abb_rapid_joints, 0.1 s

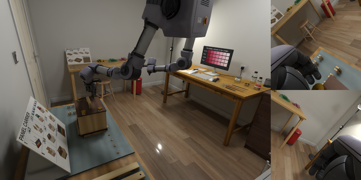R joints -3 -7 81 -64 -55 79, 463 -328 231, 17 -27 -95, 57 -76 32, 12, tips 15 34 124, 22 60 125, 5 61 126, -11 40 66, -27 38 60. L joints 9 17 79 45 -63 -51, 495 327 191, 0 0 -100, -76 65 0, 36, tips 15 -21 124, 23 -72 125, 5 -73 126, -11 -40 66, -27 -38 59. Torso joints 789. Base. Camera -397 884 669, 60 -70 -39, -75 -66 2
T_ROB_R: MoveAbsJ [-3.3,-7.0,80.7,-63.7,-54.5,79.0], vmax, fine, tool0;
T_ROB_R: g_MoveTo 11.9;
T_ROB_R: Set_thumb [14.8,33.5,124.4];
T_ROB_R: Set_index [21.6,60.1,125.5];
T_ROB_R: Set_middle [5.0,60.7,125.5];
T_ROB_R: Set_ring [-11.3,40.2,66.0];
T_ROB_R: Set_little [-27.1,37.8,59.7];
T_ROB_L: MoveAbsJ [9.4,17.2,78.7,44.9,-63.4,-51.1], vmax, fine, tool0;
T_ROB_L: g_MoveTo 36.1;
T_ROB_L: Set_thumb [15.0,-21.4,124.1];
T_ROB_L: Set_index [22.7,-72.1,125.1];
T_ROB_L: Set_middle [5.0,-72.9,125.5];
T_ROB_L: Set_ring [-11.3,-40.0,65.9];
T_ROB_L: Set_little [-27.1,-38.0,59.4];
Set_torso [788.5];
Set_base [0.0,0.0,0.0];

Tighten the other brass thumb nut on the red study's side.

T_ROB_R: MoveAbsJ [-3.2,-7.0,80.7,-63.6,-54.5,79.0], vmax, fine, tool0;
T_ROB_R: g_MoveTo 12.1;
T_ROB_R: Set_thumb [14.9,33.3,124.4];
T_ROB_R: Set_index [21.7,60.0,125.5];
T_ROB_R: Set_middle [5.0,59.9,125.6];
T_ROB_R: Set_ring [-11.4,40.1,65.5];
T_ROB_R: Set_little [-27.4,37.8,59.8];
T_ROB_L: MoveAbsJ [9.1,17.4,78.9,45.2,-63.1,-51.2], vmax, fine, tool0;
T_ROB_L: g_MoveTo 36.0;
T_ROB_L: Set_thumb [15.8,-22.0,124.3];
T_ROB_L: Set_index [22.7,-72.4,125.0];
T_ROB_L: Set_middle [5.0,-73.0,125.5];
T_ROB_L: Set_ring [-11.3,-40.0,66.0];
T_ROB_L: Set_little [-27.4,-38.0,58.7];
Set_base [0.0,0.1,0.0];
